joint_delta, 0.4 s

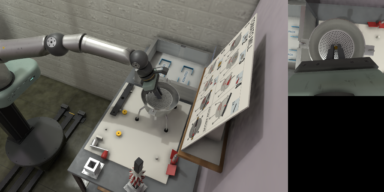R joints -26 72 -51 30 -128 -59 -8, 850 204 159, 48 9 -87, 18 -98 0, 11. Torso joints 528. Base. Camera 966 -423 918, -18 60 -78, 93 37 7

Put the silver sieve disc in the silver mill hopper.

R495529506519512542487489
